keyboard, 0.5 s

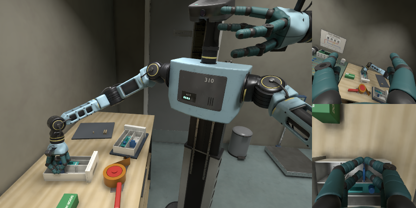R -437 616 656, 1 97 -25, -100 0 -5, 0, tips 19 -8 130, 19 7 130, -19 10 131, -19 -10 131. L 158 -12 398, -99 7 8, 5 -38 92, 112, tips 19 66 131, 19 -66 131, -19 -66 131, -19 66 131. Base. Camera 679, 1 37 93, 100 -4 0

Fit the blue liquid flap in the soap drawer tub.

R> d7 r29 w3 z61 thumb 0 -24 0 index 0 25 1 middle 0 24 0 ring 0 -24 0
